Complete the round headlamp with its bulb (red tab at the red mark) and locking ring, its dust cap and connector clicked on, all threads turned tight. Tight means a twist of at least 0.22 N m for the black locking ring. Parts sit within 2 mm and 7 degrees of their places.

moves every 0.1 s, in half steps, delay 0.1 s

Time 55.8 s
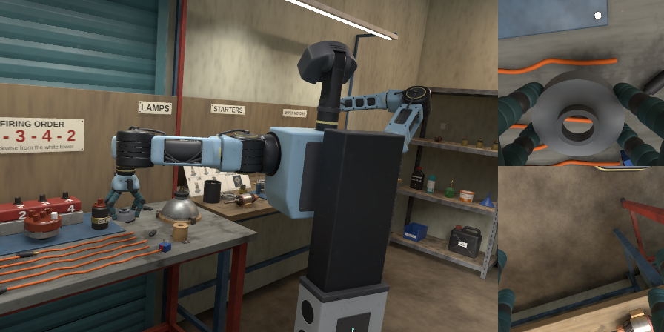C511 R581557618500600500409500458112t519434631i519566631m481566631r481434631e647493578 L410603551500600500572500570052t519531630i519464631m481462632r481534631e434538481

L579448651500418500500e496476631
L579448651502418501500
L578448653502418501500
L578448653502418501500
L578448653502420501500
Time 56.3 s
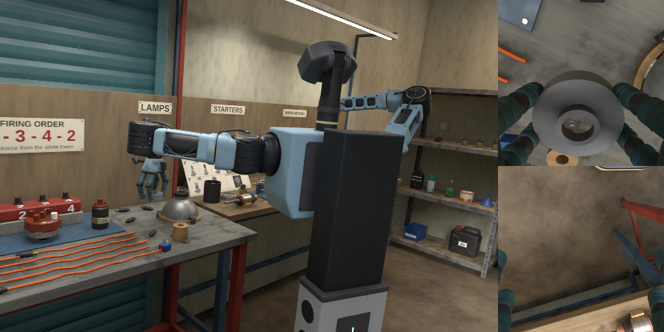C511 R581557618500600500409500458112t519434631i519566631m481566631r481434631e647493578 L423594578500600499529501596052t519531630i519464631m481462632r481534631e435535503

L578452648502420501500
L572468638502426501500
L562488619502432501500
L544510582502448501500
L525526546502464501500
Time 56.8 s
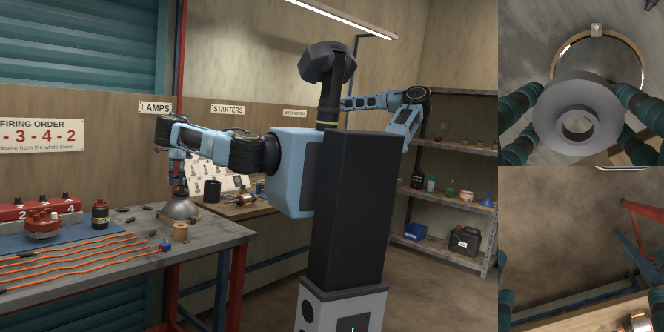C511 R582557618500600500409500458112t519434631i519566631m481566631r481434631e647493578 L439586609500600499473501596051t519531630i519464631m481462632r481534631e449532535

L511524517502478501500
L503516504
hold
hold
hold
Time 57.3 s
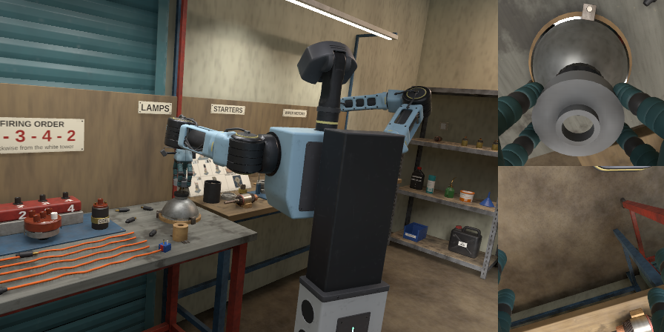C511 R582557618500600500409500458112t519434631i519566631m481566631r481434631e647493578 L441590613500600499461500592051t519531630i519464631m481462632r481534631e451533537

hold
hold
hold
L498498495
hold
hold
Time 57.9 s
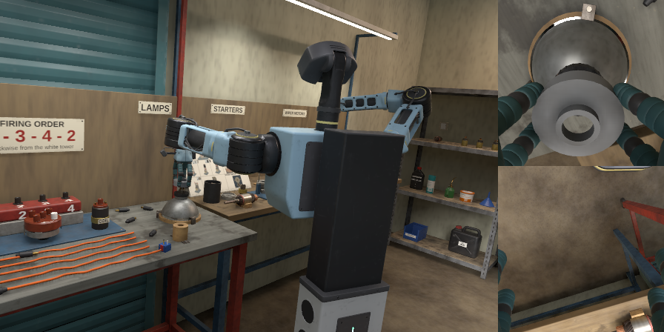C511 R582557618500600500409500458112t519434631i519566631m481566631r481434631e647493578 L440590613500600500461500592051t519531630i519464631m481462632r481534631e451534537

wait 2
L501506498
L501514498501500498500
L502526497t499474492i501542484m501542485r501460484
L500534496
L500536496
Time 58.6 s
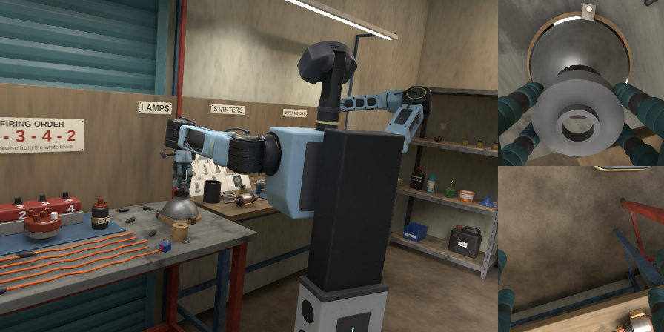C511 R582557618500600500409500458112t519434631i519566631m481566631r481434631e647493578 L441592613500600500461500592052t519532630i519464631m481462631r481534631e451535537

L499534497
L501530498
L502526497
L502524497
L501524498
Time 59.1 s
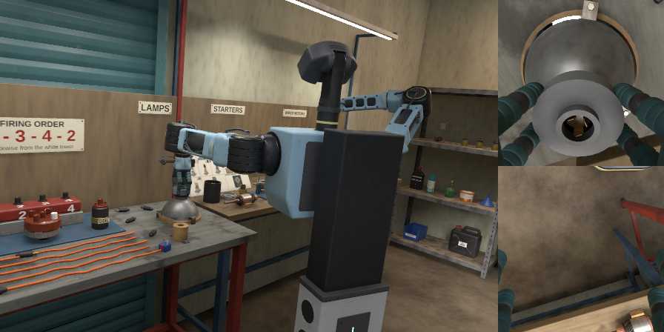C511 R582557618500600500409500458112t519434631i519566631m481566631r481434631e647493578 L440599613501600500461500592052t519532630i519464631m481462631r481534631e451538537

L501524498
L501524498
L502520497
L499524497
L499524497i501541485m501541486r501460485
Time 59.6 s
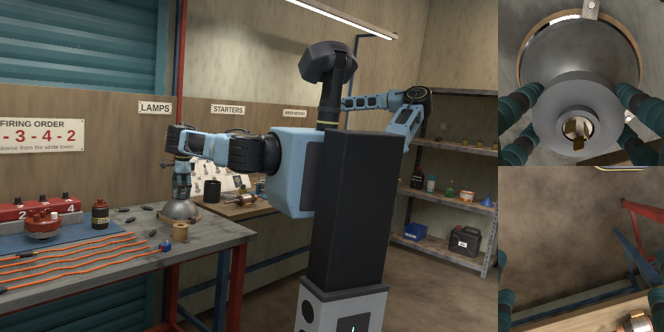C511 R582557617500600500409500458112t519434631i519566631m481566631r481434631e647493578 L441601613501600500460500592051t519532630i519464631m481462631r481534631e451539537

L501520498
L501514498
L501506498
L501500498
L501496498
